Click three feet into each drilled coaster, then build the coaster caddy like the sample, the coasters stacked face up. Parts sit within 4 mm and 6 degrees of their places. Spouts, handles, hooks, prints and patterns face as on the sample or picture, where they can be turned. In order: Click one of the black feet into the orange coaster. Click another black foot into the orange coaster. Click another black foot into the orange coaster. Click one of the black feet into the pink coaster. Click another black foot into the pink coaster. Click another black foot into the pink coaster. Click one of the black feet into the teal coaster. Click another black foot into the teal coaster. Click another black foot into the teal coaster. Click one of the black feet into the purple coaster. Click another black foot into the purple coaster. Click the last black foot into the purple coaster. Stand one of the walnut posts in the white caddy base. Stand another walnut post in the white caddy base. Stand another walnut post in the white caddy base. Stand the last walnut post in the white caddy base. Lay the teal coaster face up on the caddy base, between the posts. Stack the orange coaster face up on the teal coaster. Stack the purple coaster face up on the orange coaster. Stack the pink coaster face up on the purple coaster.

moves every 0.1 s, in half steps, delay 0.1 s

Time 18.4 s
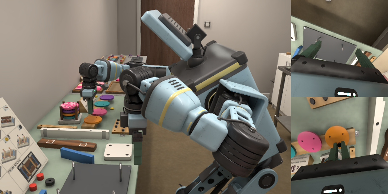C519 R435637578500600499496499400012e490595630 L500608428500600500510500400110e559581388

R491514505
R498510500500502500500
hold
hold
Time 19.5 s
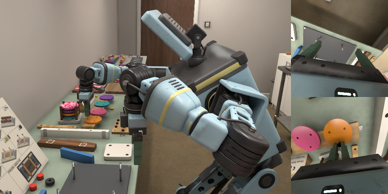C519 R433642579500600499495499400012e490598629 L500608428500600500510500400110e559581388

R500514500
R500512500
R500512500
R500516500
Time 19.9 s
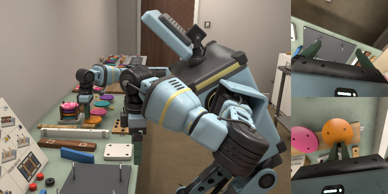C519 R432645579500600499495499400012e490599629 L500608428500600500510500400110e559581388

R500520500
R500528500e500504500
R500530500
hold
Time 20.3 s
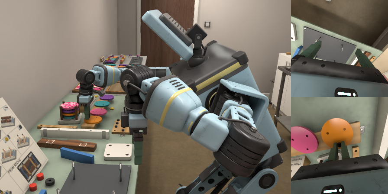C519 R432646579499600499495499400012e490598629 L500608428500600500510500400110e559581388

R500520500
R500510500
R500504500
R500498500
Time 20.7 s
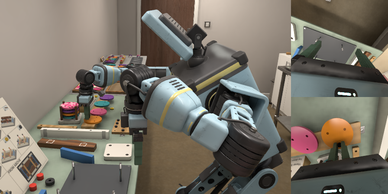C519 R432646579500600499495499400012e490598629 L500608428500600500510500400110e559581388

hold
hold
hold
R500498500500500500513
hold
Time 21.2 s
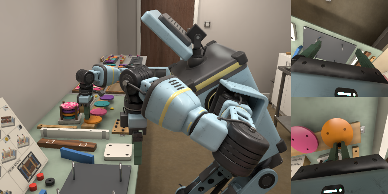C519 R432645579500600499495499400017e490598629 L500608428500600500510500400110e559581388

hold
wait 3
R500490500
R506478497
R525468488
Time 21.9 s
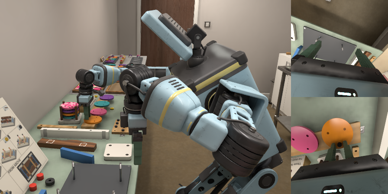C519 R432644579500600499495499400025e490597629 L499608428500600500510500400110e559581388

R549470478
R572478469
R587488463
R595496459e508504515
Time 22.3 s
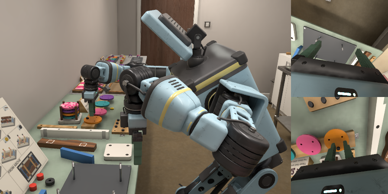C519 R444638574500600500495500400025e492597634 L500608428500600500510500400110e559581388

R597500457e505500509
R595502457e503502504
R595506457e500508498
R591520460e499518496
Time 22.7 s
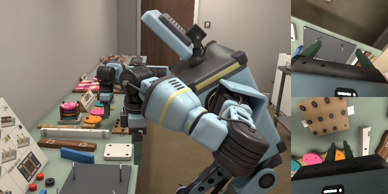C519 R465638565500600500495500400025e493598635 L500608428500600500510500400110e559581388

R579536464e496522488
R553550476
R526554488
R510544497
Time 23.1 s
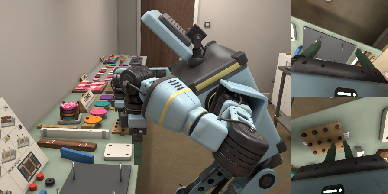C519 R479646559500600500495500400025e493603634 L500608428500600500510500400110e559581388

R502530500
R500514500
hold
R500500500
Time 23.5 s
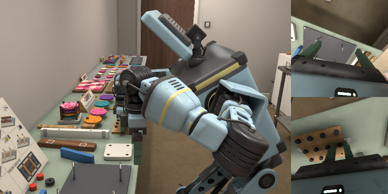C519 R480652559500600500495500400025e494605634 L500608428500600500510500400110e559581388

hold
R500500500500500500475
hold
hold
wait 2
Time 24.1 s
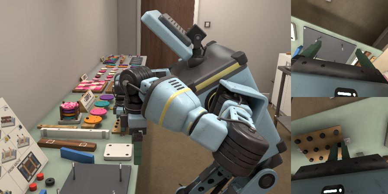C519 R480652559500600500495500400012e494605634 L500608428500600500510500400110e559581388

hold
R500490500
R498476500
R494458501
R484444504
R460440516
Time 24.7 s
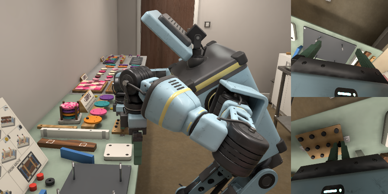C519 R479645559500600500495500400012e493601633 L500608428500600500510500400110e559581388

R435448526
R418468533e501474506
R412486534
R410496534
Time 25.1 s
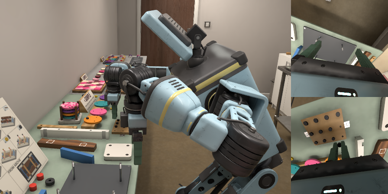C519 R465636564501600500495500400012e493596634 L500608428500600500510500400110e559581388

R412502534
R422506530
R439510523
R458514516
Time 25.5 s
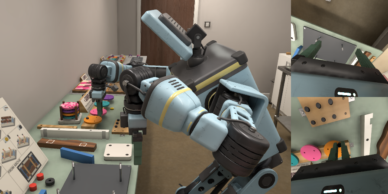C519 R447637571501600499495499400012e491596632 L500608428500600500510500400110e559581388

R475516510
R490514503
R498508500
R500504500
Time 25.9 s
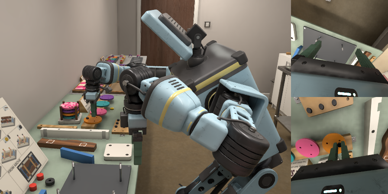C519 R442639573500600499495499400012e491597631 L500608428500600500510500400110e559581388

hold
hold
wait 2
R502510500
R502520500
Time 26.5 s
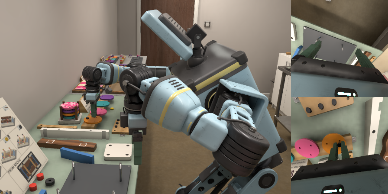C519 R442640573500600499495499400012e491598631 L500608428500600500510500400110e559581388

R502522500
R500516500
R500514500
R500512500
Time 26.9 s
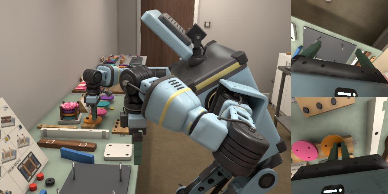C519 R443644573500600499495499400012e492600631 L500608428500600500510500400110e559581388

R500512500e500498502
R500514500
R500522500
R500528500
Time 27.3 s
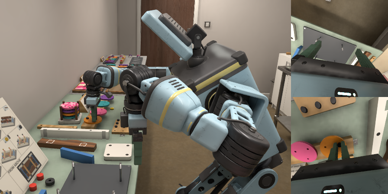C519 R443645573500600499495499400012e492599632 L500608428500600500510500400110e559581388

R500530500
hold
R502520500
R502510500
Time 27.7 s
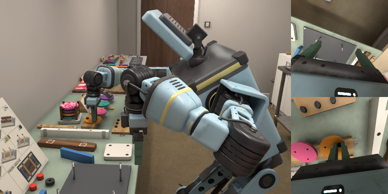C519 R443646573499600499495499400012e492600632 L500608428500600500510500400110e559581388

R502504500
R500500500
R500498500
hold
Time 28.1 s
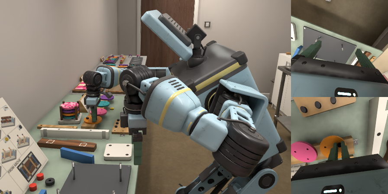C519 R443646573500600500495500400012e492600632 L500608428500600500510500400110e559581388

hold
R500498500500500500513
hold
hold
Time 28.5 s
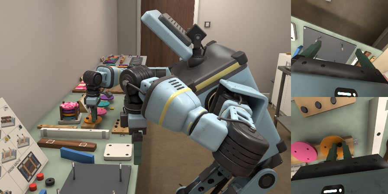C519 R443645573500600500495500400025e492599632 L500608428500600500510500400110e559581388

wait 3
R502490500
R506478497
R523470492
R546470485
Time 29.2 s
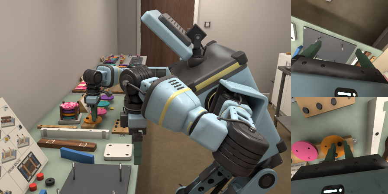C519 R444642572500600499495499400025e492598632 L500608428500600500510500400110e559581388

R571476477
R587488473e509496517
R595496472e508498515
R596498469e505502509
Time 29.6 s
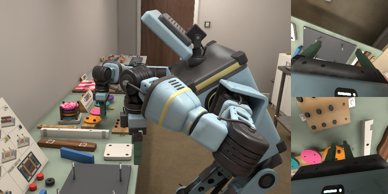C519 R460638568500600500495500400025e494597636 L500608428500600500510500400110e559581388

R598502469e502506502
R596508469e500508498
R589522470
R577540474
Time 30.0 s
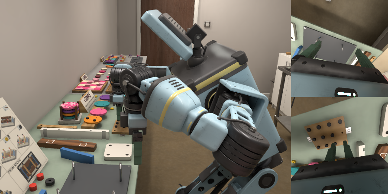C519 R480639561500600500495500400025e494599635 L500608428500600500510500400110e559581388

R552550484
R525552492
R508544497
R502530500
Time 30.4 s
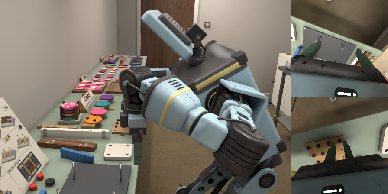C519 R490649558500600500495500400025e494605634 L500608428500600500510500400110e559581388

hold
R500504500
hold
hold
R500500500500500500475
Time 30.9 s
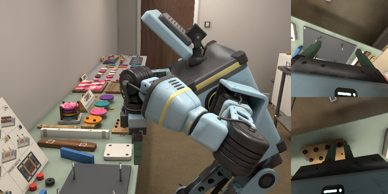C519 R490652558500600500495500400025e494606634 L500608428500600500510500400110e559581388

hold
hold
hold
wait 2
R500488500
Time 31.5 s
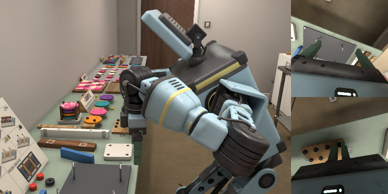C519 R490652558500600500495500400012e494606634 L500608428500600500510500400110e559581388

R498474500
R493454505
R481442511
R457442525
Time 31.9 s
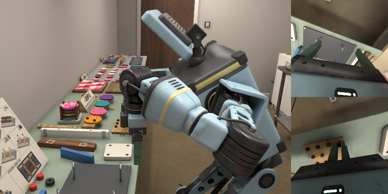C519 R489645559500600500495500400012e494602635 L500608428500600500510500400110e559581388

R435452538
R420470546e512476526
R414488549e511482523
R413498552
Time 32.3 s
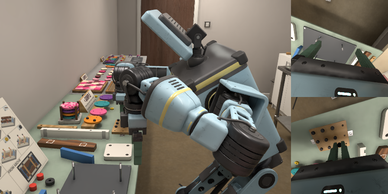C519 R475636567501600500495500400012e496597640 L500608428500600500510500400110e559581388

R411500552
R411502552
R416504549
R427506541
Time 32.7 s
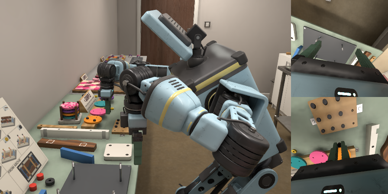C519 R456636578501600499495499400012e497596641 L500608428500600500510500400110e559581388

R438508534
R459512524
R476516514
R491514505
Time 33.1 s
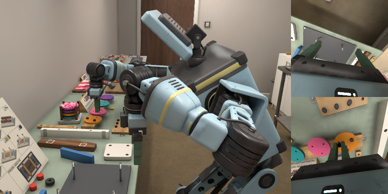C519 R444638585500600499495499400012e496597640 L499608428500600500510500400110e559581388

R496508501
R500504500
hold
hold
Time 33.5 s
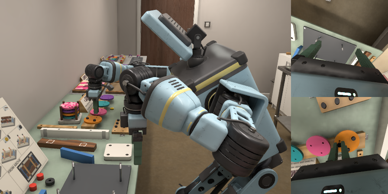C519 R443640585500600500495500400012e496598640 L500608428500600500510500400110e559581388

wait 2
R500510500
R502518500
R502520500
R500516500
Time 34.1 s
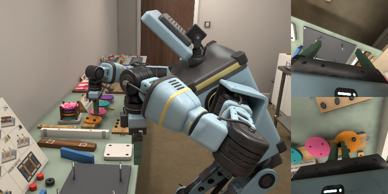C519 R444642585500600500495500400012e496599640 L500608428500600500510500400110e559581388

R500512500
R500512500
R500514500e500498500
R500516500
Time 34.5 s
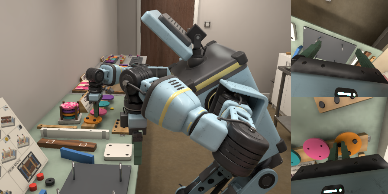C519 R444645585500600500495500400012e496600640 L500608428500600500510500400110e559581388

R500520500
R500526500
R500530500
hold
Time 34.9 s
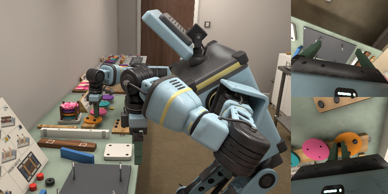C519 R444646585499600499495499400012e497600640 L500608428500600500510500400110e559581388

R500520500
R500510500
R500502500
R500498498
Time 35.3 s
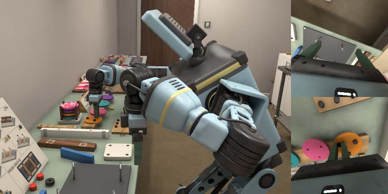C519 R443646585500600500495500400012e496600640 L500608428500600500510500400110e559581388

hold
R500498500
hold
hold
R500498500
